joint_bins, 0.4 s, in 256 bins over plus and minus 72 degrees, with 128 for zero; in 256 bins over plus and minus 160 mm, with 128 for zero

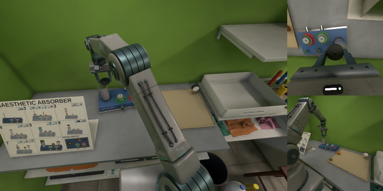R joints -27 44 -2 65 2 71 20, 628 280 211, 0 0 -100, -8 100 0, 56. Torso joints 592. Base. Camera 2 139 723, 67 -10 -73, -15 -99 0

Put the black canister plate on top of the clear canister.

126 132 128 122 128 130 130 107 128 128 128 128
